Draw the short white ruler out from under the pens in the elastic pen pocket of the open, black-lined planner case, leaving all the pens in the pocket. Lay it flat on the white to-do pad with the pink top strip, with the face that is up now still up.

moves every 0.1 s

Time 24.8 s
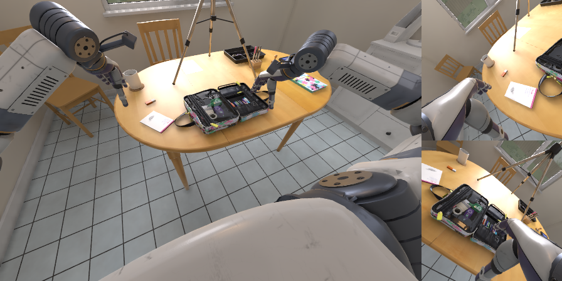C553 R549581368500600500462500593096t515488623i521606624m504606625r487607622l472604602e622548294 L423567357500600500538500408096t515512623i521394624m504394625r487393622l472396602e383552276 E476552

hold
B500498497
B500493488
B500486477
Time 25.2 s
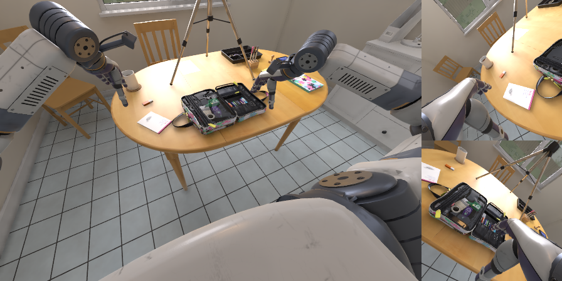C553 R549580368500600500462500593096t515488623i521606624m504606625r487607622l472604602e621548295 L423567357500600500538500408096t515512623i521394624m504394625r487393622l472396602e383552275 E477552

B500478465
B501471455
B503465446
B504461439
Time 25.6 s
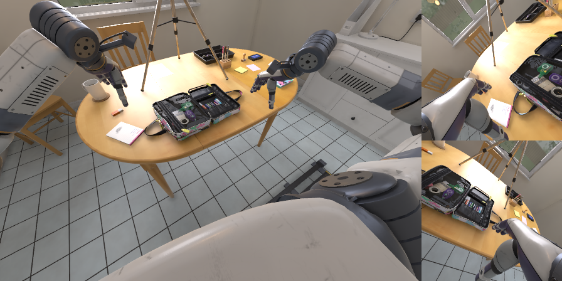C553 R549581368500600500462500593096t515488623i521606624m504606625r487607622l472604602e618548295 L423567357500600500538500408096t515512623i521394624m504394625r487393622l472396602e380552272 E477552

B506457432
B510453427
B513452425
B515452423
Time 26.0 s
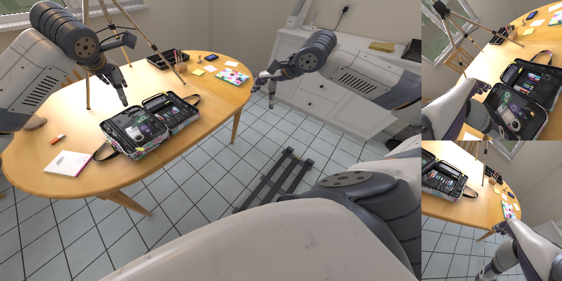C553 R549581368500600500462500593096t515488623i521606624m504606625r487607622l472604602e617548295 L423567357500600499538499408096t515512623i521394624m504394625r487393622l472396602e379552270 E476552

B518454424
B520457428
B521460431
B521466437
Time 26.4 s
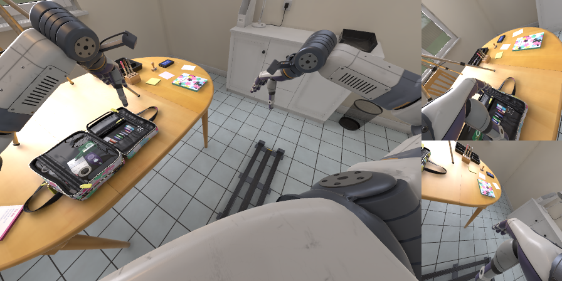C553 R549581368500600500462500593096t515488623i521606624m504606625r487607622l472604602e618548295 L423567357500600499538500408096t515512623i521394624m504394625r487393622l472396602e380552271 E476552

B519471444
B517477454
B515483464
B510488475
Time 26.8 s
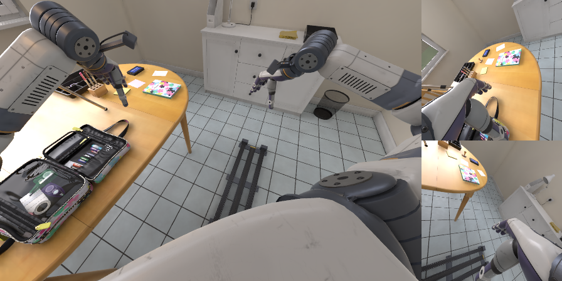C553 R549581368500600500462500593096t515488623i521606624m504606625r487607622l472604602e620548294 L423567357500600499538500408096t515512623i521394624m504394625r487393622l472396602e382552274 E476552

B505494486
hold
hold
hold
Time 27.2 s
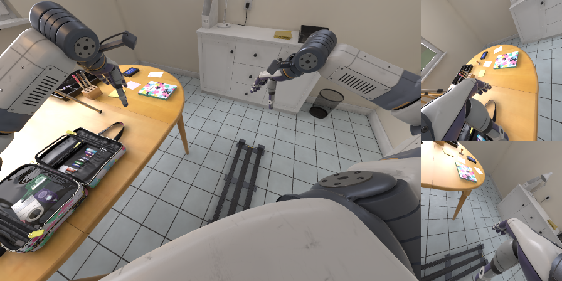C553 R549581368500600500462500593096t515488623i521606624m504606625r487607622l472604602e622548294 L423567357500600500538500408096t515512623i521394624m504394625r487393622l472396602e383552276 E476552

hold
hold
hold
hold
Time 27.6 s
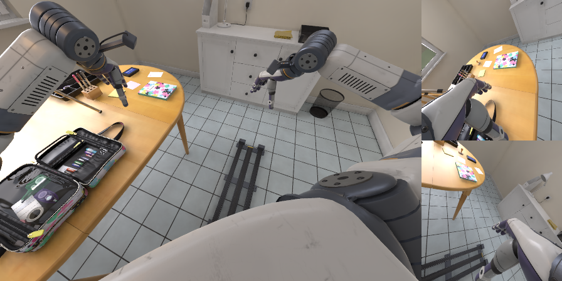C553 R549581368500600500462500593096t515488623i521606624m504606625r487607622l472604602e622548294 L423567357500600500538500408096t515512623i521394624m504394625r487393622l472396602e383552276 E476552

E501500
E514497
E541491
E574484
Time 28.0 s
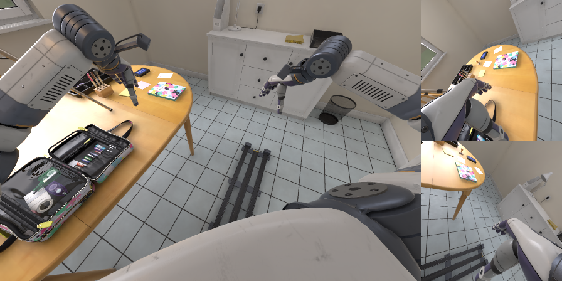C552 R562581362500600500471500596096t515488623i521606624m504606625r487607622l472604602e627548281 L436568363500600500529500404096t515512623i521394624m504394625r487393622l472396602e388553286 E482551

E605477
E627472
E637470
E634471
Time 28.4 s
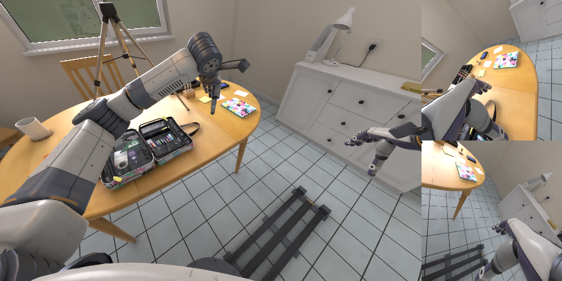C545 R620584306500600500525500597096t515488623i521606624m504606625r487607622l472604602e634551203 L513570373500600500475500403096t515512623i521394624m504394625r487393622l472396602e432555332 E513544

E617475
E589481
E553489
hold
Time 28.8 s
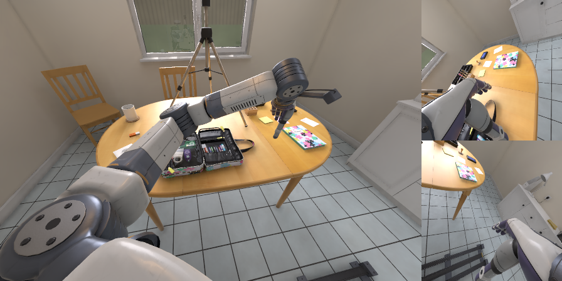C540 R640585254500600500558500581096t515488623i521606624m504606625r487607622l472604602e616553153 L564572356500600500442500419096t515512623i521394624m504394625r487393622l472396602e474557346 E535540

hold
hold
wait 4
Li499500500m500507500r500502500
Li497500500m500533494r500520501l501508504
